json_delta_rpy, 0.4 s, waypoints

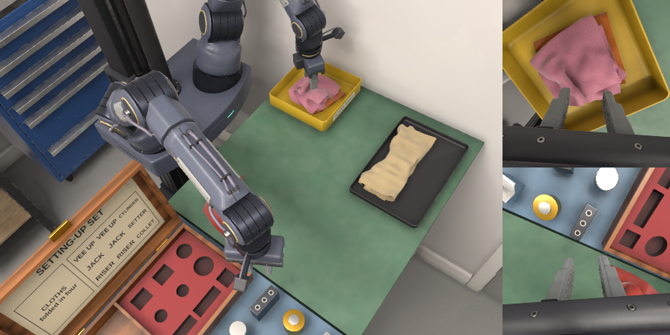R 609 -322 182, 0 0 -100, -87 -50 0, 30. L 349 248 105, -3 9 -100, 82 -57 -7, 40. Camera 889 -548 1091, -41 38 -83, 78 62 -10

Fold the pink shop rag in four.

{"right": {"position": {"x": -0.1, "y": 0.1, "z": 0.0}}, "left": {"position": {"x": -13.8, "y": -10.1, "z": -6.8}, "rotation": {"roll": -2.5, "pitch": -1.8, "yaw": 28.3}}}
